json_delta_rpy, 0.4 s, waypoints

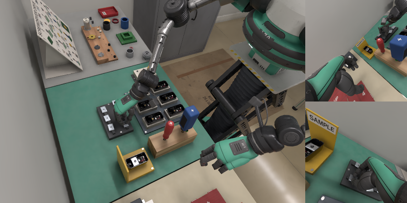R 605 -72 826, 2 15 -99, 100 -7 0, 0, tips 15 36 124, 16 55 126, 6 44 70, -9 40 62, -21 40 56. L 439 247 998, -1 -3 -100, -97 26 0, 54, tips 15 -12 124, 23 -81 125, 6 -81 126, -10 -40 66, -21 -40 59. Base. Camera 775 337 1584, -35 -49 -80, -89 45 11

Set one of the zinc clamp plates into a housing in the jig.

{"right": {"position": {"x": -2.6, "y": 0.2, "z": 9.2}, "rotation": {"roll": 0.0, "pitch": 0.1, "yaw": 0.0}, "thumb": {"thumb_x": 0.9, "thumb_y": 9.0, "thumb_z": -3.0}, "index": {"index_x": 1.7, "index_y": -10.9, "index_z": -3.9}, "middle": {"middle_x": 0.0, "middle_y": 0.1, "middle_z": -5.2}, "ring": {"ring_x": -0.9, "ring_y": 0.9, "ring_z": -5.0}, "little": {"little_x": -0.4, "little_y": 0.8, "little_z": -3.6}}, "left": {"position": {"x": 0.4, "y": -0.1, "z": -0.1}, "thumb": {"thumb_x": 0.1, "thumb_y": 0.6, "thumb_z": 0.0}, "index": {"index_x": 0.0, "index_y": -0.2, "index_z": 0.0}, "little": {"little_x": 0.2, "little_y": 0.0, "little_z": 0.1}}, "base": {"forward": 0.1, "left": -0.1, "turn_left": 0.0}}
